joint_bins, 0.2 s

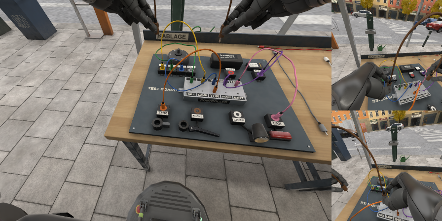R joints 132 53 -93 113 93 -55 86, 500 -89 281, 5 67 -74, 100 -7 1, 1, tips 14 36 124, 16 59 126, 7 45 63, -10 43 57, -22 42 51. L joints 133 53 -94 112 94 -55 86, 501 89 280, 5 -67 -74, -100 -7 0, 1, tips 14 -36 124, 16 -59 127, 7 -45 63, -10 -43 56, -22 -41 51. Torso joints 188. Base. Camera 149 10 419, 57 9 -82, 12 -99 -2

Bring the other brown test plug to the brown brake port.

129 131 127 129 125 126 131 0 128 128 128 128 128 128 128 128 128 128 128 128 128 128 128 124 126 128 126 127 131 125 0 128 128 128 128 128 128 128 128 128 128 128 128 128 128 128 128 128 128 128
